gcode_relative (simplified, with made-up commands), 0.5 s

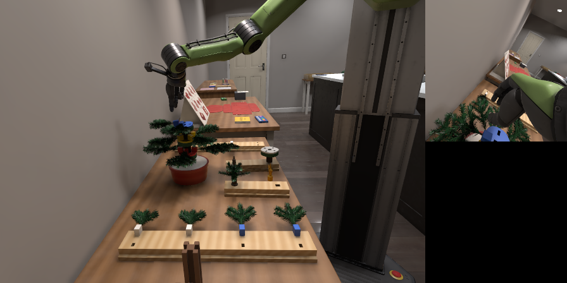R 323 -650 1015, -6 -23 -97, -82 -54 18, 26, tips 15 26 125, 24 67 125, 6 67 126, -10 40 66. Base. Camera 986 -34 1170, -79 -52 -32, -54 84 -5

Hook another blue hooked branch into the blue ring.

G91 G1 X0.0 Y0.0 Z0.0 A0.0 B0.0 C0.0 S25.9
M100 (base) 0.0 0.0 3.8
